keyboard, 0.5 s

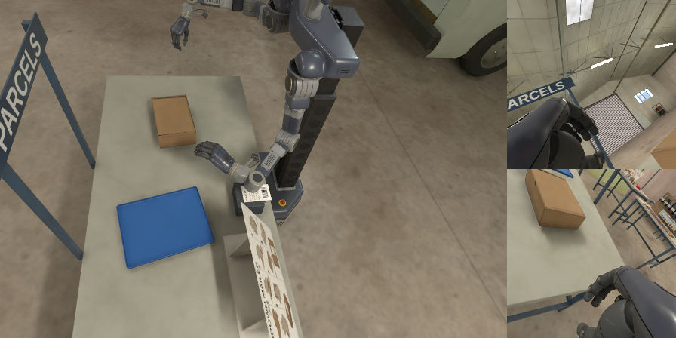R -242 973 1480, 0 100 0, -54 0 -84, 30, tips 15 24 124, 24 69 126, 6 70 125, -10 40 66, -21 39 59. L -62 934 745, -82 42 38, 38 91 -18, 23, tips 15 -28 124, 21 -66 125, 4 -66 125, -13 -67 122, -27 -69 109. Base. Camera 1117, 12 80 58, 99 -15 0

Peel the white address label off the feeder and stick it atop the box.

B -28 -26 15.7
